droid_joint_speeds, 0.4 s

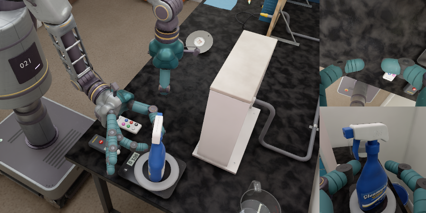R joints -16 73 -9 112 -152 86 -100, 848 -112 199, 96 -24 -15, -24 -97 0, 54, tips 0 -42 231, 37 158 212, 0 40 234, -37 163 208. L joints -21 56 -28 86 2 44 117, 763 166 176, -1 3 -100, 42 -91 -4, 34, tips 0 33 208, 37 -162 208, 0 -30 211, -37 -164 207. Torso joints 169. Camera 1128 -597 973, -30 60 -74, 88 47 2

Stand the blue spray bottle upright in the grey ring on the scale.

[-0.06, -0.03, 0.10, 0.30, 0.09, 0.26, 0.06, 0.73, 0.000, 0.000, 0.000, 0.000, 0.004, -0.005, 0.000, 0.000, 0.000, 0.000, 0.000, 0.000, 0.00, 0.00, 0.00, 0.00, 0.00, 0.00, 0.00, 0.83, 0.000, 0.000, 0.000, 0.000, 0.000, 0.000, 0.000, 0.000, 0.000, 0.000, 0.000, 0.000, 0.000]
